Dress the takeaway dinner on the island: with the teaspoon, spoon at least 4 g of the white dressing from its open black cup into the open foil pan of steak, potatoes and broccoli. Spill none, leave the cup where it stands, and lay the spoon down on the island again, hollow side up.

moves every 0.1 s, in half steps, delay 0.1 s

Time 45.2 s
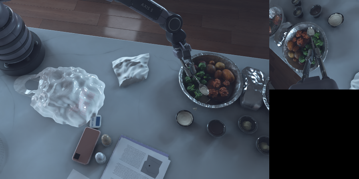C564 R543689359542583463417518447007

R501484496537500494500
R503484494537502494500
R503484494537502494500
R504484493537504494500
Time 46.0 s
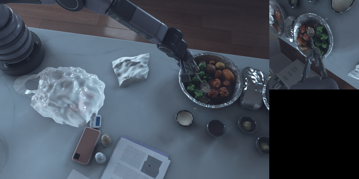C564 R544683357550587507419549468007

R506492494525506500500
R504494496517504500500
R501496499511502500500
R501498499
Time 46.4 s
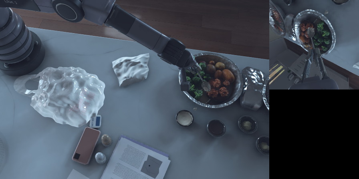C564 R545681356551584521418554482007

hold
hold
hold
hold
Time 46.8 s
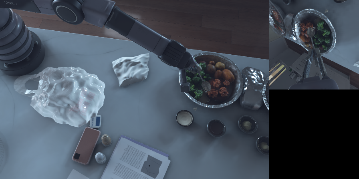C564 R545681355551583523418555483007

hold
hold
hold
hold
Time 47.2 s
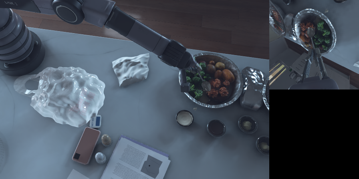C564 R545681355551583522418555483007

hold
hold
hold
hold
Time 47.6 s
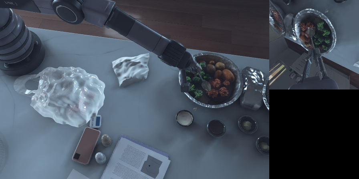C564 R545681355551583522418555483007

hold
hold
hold
hold
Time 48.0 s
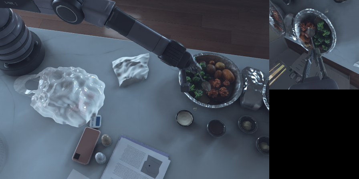C564 R545681355551583522418555483007

hold
hold
hold
hold
